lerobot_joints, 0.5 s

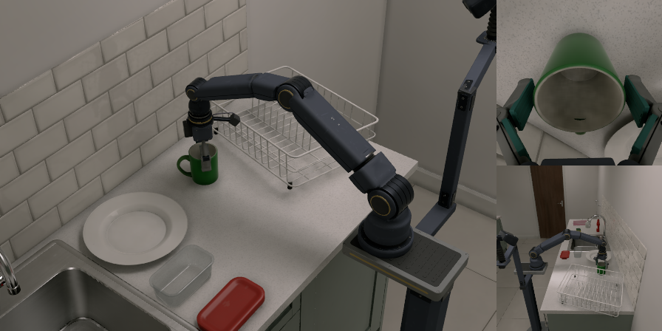R joints 3 55 11 58 -9 68 -43, 674 18 69, 0 0 -100, -76 64 0, 91. Camera -458 1197 1394, 49 -59 -64, -78 -62 -3
{"j1.pos": 3.1, "j2.pos": 54.7, "j3.pos": 10.5, "j4.pos": 58.2, "j5.pos": -9.3, "j6.pos": 67.8, "j7.pos": -43.3, "grip.pos": 95}

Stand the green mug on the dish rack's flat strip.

{"j1.pos": 3.1, "j2.pos": 54.9, "j3.pos": 10.5, "j4.pos": 58.5, "j5.pos": -9.4, "j6.pos": 67.2, "j7.pos": -43.3, "grip.pos": 67}
